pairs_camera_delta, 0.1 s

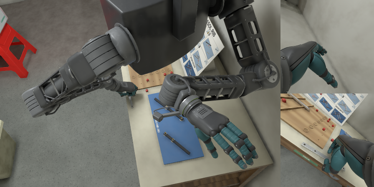R -62 7 1273, 11 56 82, 97 -26 5, 11, tips 17 28 106, 17 65 107, 6 43 75, -10 40 66. L 207 152 531, 53 85 1, -21 12 97, 96, tips 15 12 123, 21 -106 124, 4 -106 125, -13 -107 122. Base. Camera 1048, -11 -56 -82

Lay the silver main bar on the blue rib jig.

R: position x=+0 y=+2 z=+3 grip=+1 thumb thumb_x=+0 thumb_y=+0 thumb_z=+0 index index_x=-1 index_y=+0 index_z=+0 middle middle_x=+0 middle_y=+0 middle_z=+0 ring ring_x=+0 ring_y=+0 ring_z=+1 | L: position x=+0 y=+0 z=+0
